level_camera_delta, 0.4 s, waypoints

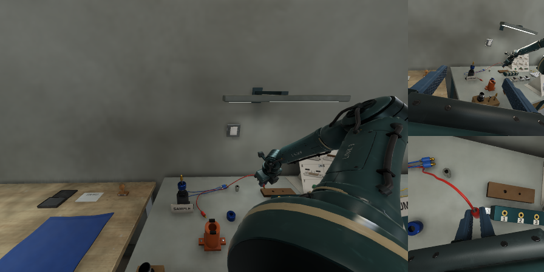R 299 444 579, 7 89 44, 91 -24 34, 15. L -344 192 44, 39 7 92, 92 3 -39, 110. Base. Head -51 18. Camera 592, 0 32 95, 100 0 0

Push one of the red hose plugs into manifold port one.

R570503499536528527486 L500500500 B500500500
